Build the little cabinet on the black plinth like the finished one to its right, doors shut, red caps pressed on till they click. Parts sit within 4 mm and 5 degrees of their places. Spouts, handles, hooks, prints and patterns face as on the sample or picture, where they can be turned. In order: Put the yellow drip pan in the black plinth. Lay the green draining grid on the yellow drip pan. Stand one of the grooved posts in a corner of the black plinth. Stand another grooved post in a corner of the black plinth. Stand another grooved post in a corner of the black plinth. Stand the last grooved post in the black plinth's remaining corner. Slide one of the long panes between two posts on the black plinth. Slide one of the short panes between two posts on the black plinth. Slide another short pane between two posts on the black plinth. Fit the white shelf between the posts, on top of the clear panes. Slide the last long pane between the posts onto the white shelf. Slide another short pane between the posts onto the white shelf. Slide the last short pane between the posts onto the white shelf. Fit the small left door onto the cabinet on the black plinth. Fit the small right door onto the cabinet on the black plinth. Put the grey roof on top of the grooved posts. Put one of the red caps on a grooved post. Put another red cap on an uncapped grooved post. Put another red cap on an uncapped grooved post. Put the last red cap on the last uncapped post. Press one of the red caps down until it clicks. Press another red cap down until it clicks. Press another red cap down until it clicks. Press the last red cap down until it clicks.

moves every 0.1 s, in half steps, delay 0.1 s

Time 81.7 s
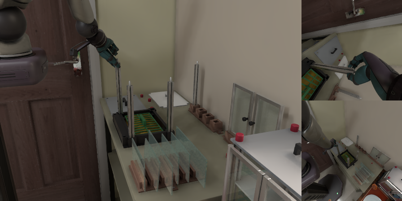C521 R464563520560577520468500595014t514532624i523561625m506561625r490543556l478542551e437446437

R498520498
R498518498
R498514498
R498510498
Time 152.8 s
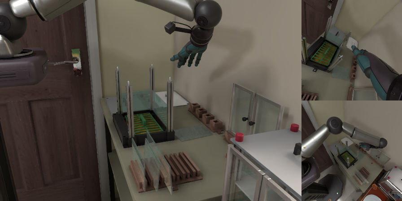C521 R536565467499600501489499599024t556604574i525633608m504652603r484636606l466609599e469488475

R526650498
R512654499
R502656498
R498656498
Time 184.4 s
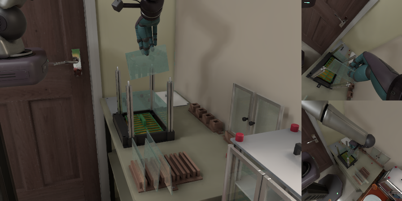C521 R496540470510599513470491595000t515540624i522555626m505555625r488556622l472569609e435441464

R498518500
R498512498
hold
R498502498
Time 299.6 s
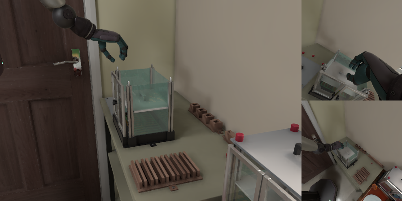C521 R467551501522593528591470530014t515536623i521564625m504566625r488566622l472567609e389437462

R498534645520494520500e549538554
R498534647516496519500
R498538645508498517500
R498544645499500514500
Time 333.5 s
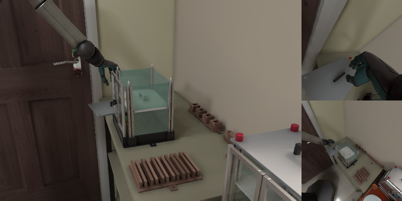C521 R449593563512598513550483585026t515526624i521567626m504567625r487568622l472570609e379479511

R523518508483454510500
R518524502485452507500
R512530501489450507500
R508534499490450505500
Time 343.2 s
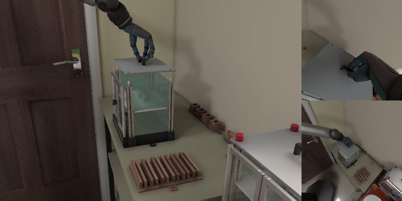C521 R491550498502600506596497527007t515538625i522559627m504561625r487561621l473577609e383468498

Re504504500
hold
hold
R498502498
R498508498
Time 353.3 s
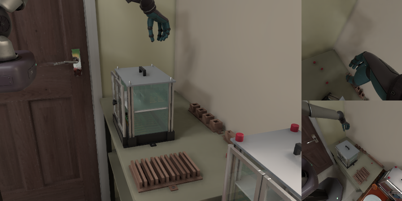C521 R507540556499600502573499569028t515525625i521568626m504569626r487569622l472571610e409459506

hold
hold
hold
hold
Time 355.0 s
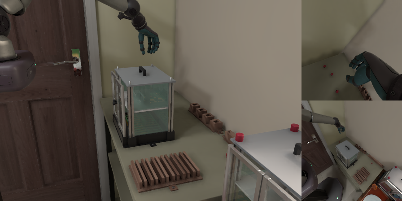C521 R494560576499600502565499576028t515525625i521568626m504569626r487569622l472571610e408469515

R461616572500484500500e519582532
R466620568500484500500e525590530
R472626561500484498500e529598527
R477630554500484498500
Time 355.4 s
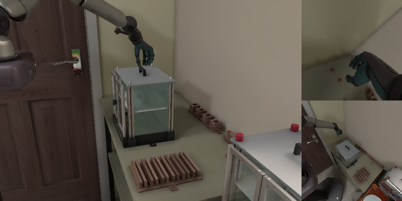C521 R488578589499600501559500581028t515525625i521568626m504569626r487569622l472571610e410482520

R484634548500484498500
R490634541500484500500
R497630532500486500500
R500618524500488500500
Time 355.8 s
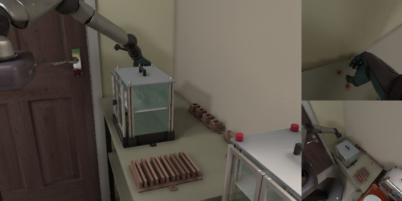C521 R486600597500600500551500586028t515525625i521568626m504569626r487569622l472571610e415499524

R501594514
R501566508
R498536502
hold
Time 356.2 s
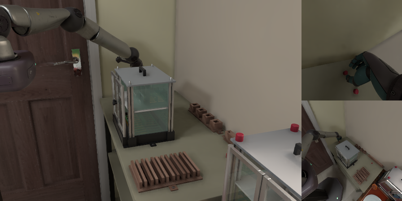C521 R486615599499600499547501588028t515525625i521568626m504569626r487569622l472571610e419516523

hold
hold
hold
R500512496
R500526496
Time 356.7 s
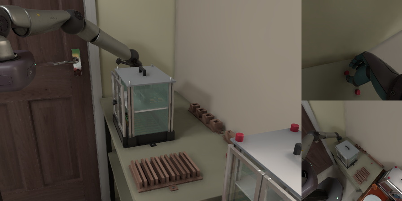C521 R486616600500600500547500588028t515525625i521568626m504569626r487569622l472571610e420519523

R502540496
R502540498502500498500
R500530496
R498516498
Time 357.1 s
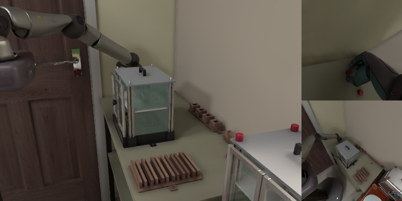C521 R487621600500600500547500588028t515525625i521568626m504569626r487569622l472571610e421524522

hold
hold
hold
hold
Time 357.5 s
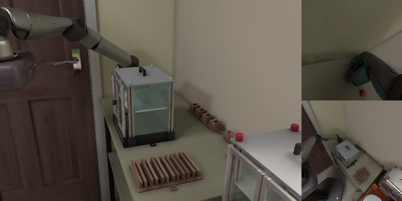C521 R487624600500600500548500588028t515525625i521568626m504569626r487569622l472571610e421526521

Rt500505500i500494500m500494500r500495500l500494500
hold
Rt500505500i500494500m500494500r500495500l501494499
Rt500505500i500494500m500494500r500495500l501493499
Rt500505500i500494500m500494500r500495500
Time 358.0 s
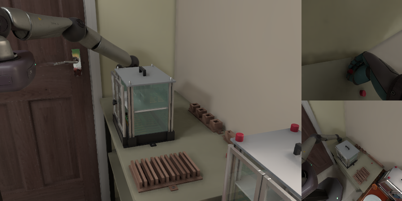C521 R487624600500600500548500588016t515531625i521562626m504562626r487564622l472564609e421526521

Rt500505500i500494500m500494500r500495500l500496500
Rt500502499i500498499m500499499r500492500l500494500
Rt501509497i500496498m500498498r500493500
Rt501516495i500493497m500497498
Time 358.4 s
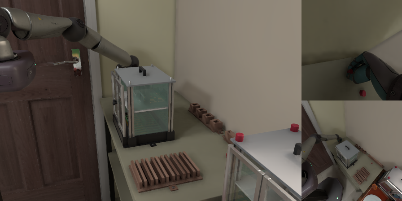C521 R487624600500600500548500588011t515532625i521558626m504558626r487556622l472556609e421526521

Rt501518494i499491497m500495498
hold
Rt501513496m500494498r500499500
R500490496t500510497i500492497
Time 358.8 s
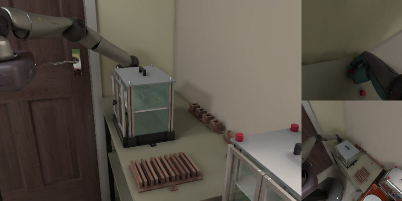C521 R487624600500600500548500588008t516536624i521558626m504559626r487553622l473554609e421526521

R500476496
R497452492500500502500
R495424486i499493498m501495498e495418511
R491404467499500508500
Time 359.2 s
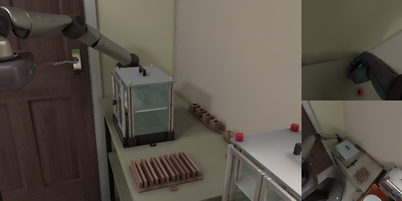C521 R487620599500600500548500588008t515535624i522557625m504558626r487552622l473554609e421523522

R484396437495500515500
R477396410492500525500
R471402390491500533500t500513496i499492497
R469404382489502537500t501514495i499491497m500494497
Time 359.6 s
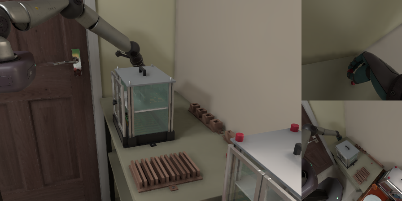C521 R484604590492600498548505588008t515535624i521558626m504558626r487552622l473554609e420503522

R468408378489502537500t501516494i499490496
R468408378491502533500
R468408376492502525500
R468406374497502514500
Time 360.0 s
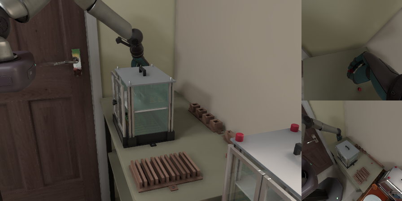C521 R479590572474596494546518587008t516535624i521557625m504558626r487552622l473554609e421484516

R464406375500500502500e476378438
R464406375503498490500
R462406375506498479500
R460406375509498471500
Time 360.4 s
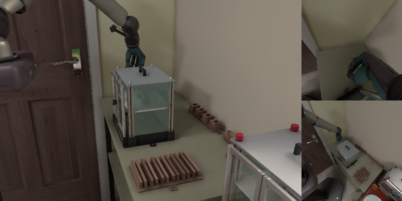C521 R474575553473596494546518587008t516535624i521557625m504558626r487552622l473554609e417465507

R458406373511498465500
R458410375511498465500
R461418381509498467500t500515495m501493497
R466438397506498475500
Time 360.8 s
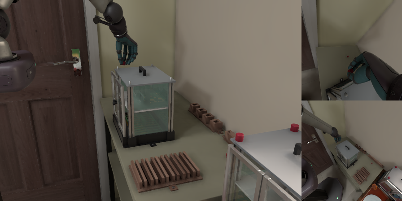C521 R468561534491600501548503588008t516535624i521557625m504558626r487552622l473554609e409445490

R472468416504498482500
R480498440
R488522463
R494528480500500498500
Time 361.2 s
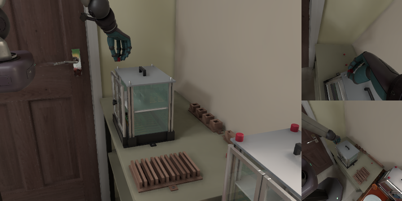C521 R465556521501600503547496588008t515535624i521557625m504558626r487552622l473554609e403436476

R497520490
hold
hold
hold
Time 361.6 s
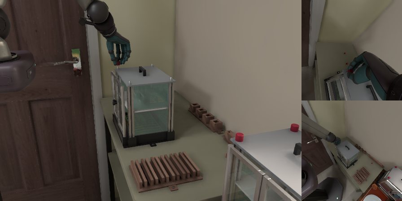C521 R464559520502600503547496588008t515535624i521557625m504558626r487552622l473554609e404437477

hold
R498502500
R498506502
R498514502
R498518500
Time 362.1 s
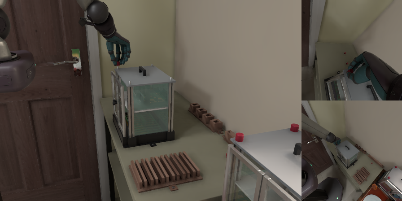C521 R464559520502600503547496588008t515535624i521557625m504558626r487552622l473554609e405437478

R498520498
R498518496
R498514496
hold
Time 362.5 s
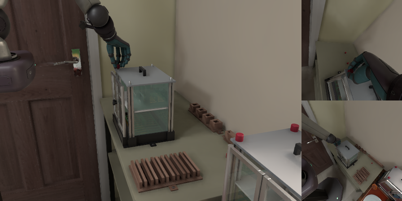C521 R464563521502600503547496588008t515535624i521557625m504558626r487552622l473554609e406438480

hold
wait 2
Rt500508498i500495499m500497499
Rt501500500i500499500m500499500
Rt500498500i500502500m500502500r500502500l500502500
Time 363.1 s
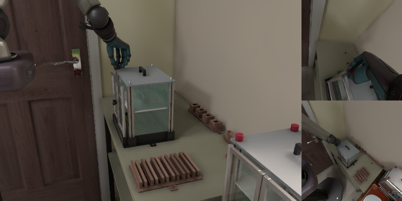C521 R464563521502600503547496588008t515535624i521557625m504558626r487552622l473554609e407439481

Rt500496500i500504500m500504500r500505500l500505500
Rt500491500i500511500m500508500r500511500l500511500
Ri500511500m500510500r500515500
Rt500496500i500506500m500506500l500509500
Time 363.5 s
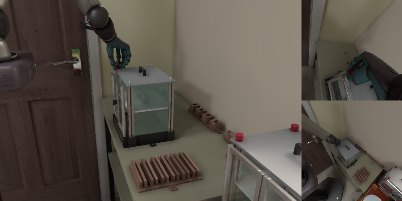C521 R464563521502600503547496588018t515529624i521563626m504563626r487557622l473560609e407439481

Rl500507500
Ri500499500
hold
hold
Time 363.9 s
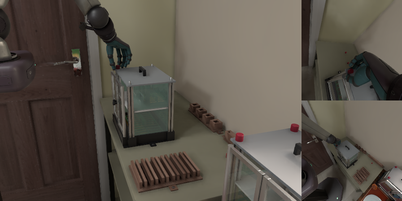C521 R464563521502600503547496588028t515525624i521568626m504569626r487569622l472571609e407439481

hold
R500490498
R500480498
R502462502
R505446508500504500500
R512450523502508498500
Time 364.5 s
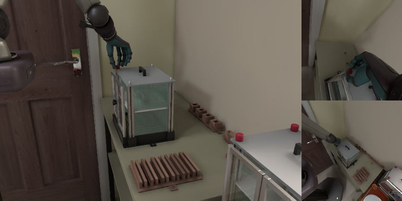C521 R464561521502600503547496588028t515525624i521568626m504569626r487569622l472571609e406438479

R522470544504516498500
R537502569506522495500
R549528590506530495500e517540577
R556544603508534495500e516558601
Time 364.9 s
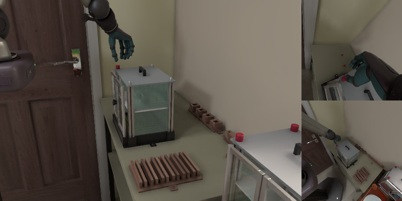C521 R467556527503600505553494585028t515525624i521568626m504569626r487569622l472571609e404437478

R559552611507538493500
R559556615509540493500
R559556617509540491500
R559560615509540491500
